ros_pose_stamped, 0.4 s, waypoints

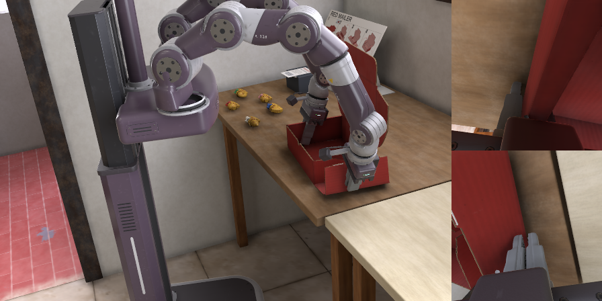R 466 -236 45, -4 45 -89, 9 -89 -45, 6. L 415 125 21, -32 3 -95, 8 -99 -6, 16. Base. Camera 122 -1425 754, 2 90 -43, 99 -8 -11
right_pose: {position: {x: 0.4663, y: -0.2357, z: 0.0445}, orientation: {x: -0.972, y: -0.047, z: 0.011, w: 0.230}}
right_gripper: {position: 0.0062}
left_pose: {position: {x: 0.4152, y: 0.1248, z: 0.0208}, orientation: {x: -0.986, y: -0.046, z: 0.160, w: 0.023}}
left_gripper: {position: 0.0159}
base: {forward: 0.0000, left: 0.0000, turn_left: 0.000}

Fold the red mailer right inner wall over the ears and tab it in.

right_pose: {position: {x: 0.4629, y: -0.1998, z: 0.0849}, orientation: {x: -0.973, y: -0.048, z: 0.014, w: 0.227}}
right_gripper: {position: 0.0086}
left_pose: {position: {x: 0.4137, y: 0.1242, z: 0.0167}, orientation: {x: -0.984, y: -0.045, z: 0.170, w: 0.029}}
left_gripper: {position: 0.0126}
